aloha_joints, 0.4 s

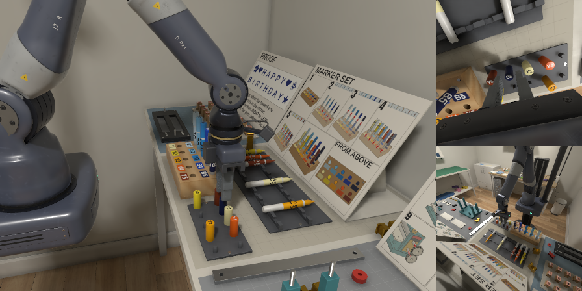R joints 11 37 103 0 41 -11, 442 -75 64, -1 0 -100, 0 -100 0, 26. Torso joints 501. Base. Camera 247 -653 441, 27 87 -41, 96 -29 2
[0.191, 0.652, 1.790, -0.007, 0.707, -0.185, 0.24, 0.501, 0.000, 0.000, 0.000]

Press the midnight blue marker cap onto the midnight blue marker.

[0.189, 0.737, 1.795, -0.009, 0.618, -0.181, 0.24, 0.501, 0.000, 0.000, 0.000]
